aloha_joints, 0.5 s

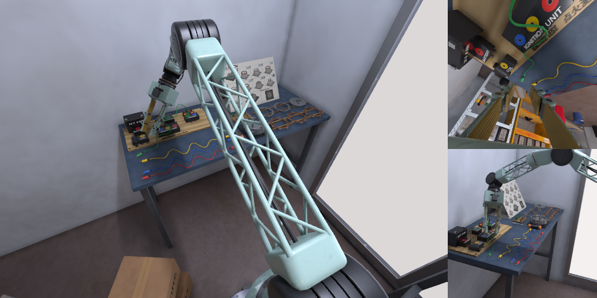R joints 3 64 57 37 83 39, 960 149 121, -29 61 -74, -84 -53 -11, 46. Torso joints 149. Base. Camera 54 172 744, 65 -33 -68, -45 -89 0
[0.056, 1.121, 1.003, 0.641, 1.455, 0.687, 0.26, 0.149, 0.000, 0.000, 0.000]

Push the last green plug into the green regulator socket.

[0.063, 1.215, 1.017, 0.825, 1.498, 0.788, 0.26, 0.149, 0.000, 0.000, 0.000]
